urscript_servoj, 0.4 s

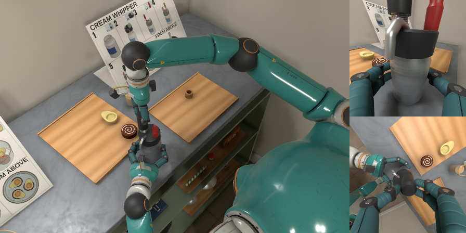R joints 133 16 -77 52 -70 98 -90, 496 128 208, 1 1 -100, 91 -40 1, 25, tips 0 -21 145, 12 22 147, -12 20 146. L joints 18 34 -1 130 -114 44 -113, 476 128 55, 65 -73 -19, -75 -67 0, 65, tips 0 44 145, 12 -38 146, -12 -38 146. Torso joints 432. Base. Camera -25 463 963, 47 -42 -78, -67 -74 -1
servoj([2.3233, 0.2786, -1.3473, 0.9096, -1.2278, 1.7123, -1.5647]) # right
rq_move(204) # right
set_thumb([0.000, -0.021, 0.145]) # right
set_index([0.012, 0.022, 0.147]) # right
set_middle([-0.012, 0.020, 0.146]) # right
servoj([0.3059, 0.5980, -0.0139, 2.2680, -1.9950, 0.7699, -1.9778]) # left
rq_move(124) # left
set_thumb([0.000, 0.044, 0.145]) # left
set_index([0.012, -0.038, 0.146]) # left
set_middle([-0.012, -0.038, 0.146]) # left
set_torso([0.432])
set_base([0.000, 0.000, 0.0000])

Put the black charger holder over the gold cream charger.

servoj([2.3798, 0.2731, -1.4611, 0.8803, -1.1215, 1.6731, -0.6588]) # right
rq_move(234) # right
set_thumb([0.000, -0.013, 0.142]) # right
set_index([0.012, 0.015, 0.145]) # right
set_middle([-0.012, 0.015, 0.145]) # right
servoj([0.3103, 0.5986, -0.0111, 2.2724, -1.9973, 0.7728, -1.9736]) # left
rq_move(154) # left
set_thumb([0.000, 0.016, 0.140]) # left
set_index([0.012, -0.016, 0.141]) # left
set_middle([-0.012, -0.015, 0.142]) # left
set_torso([0.431])
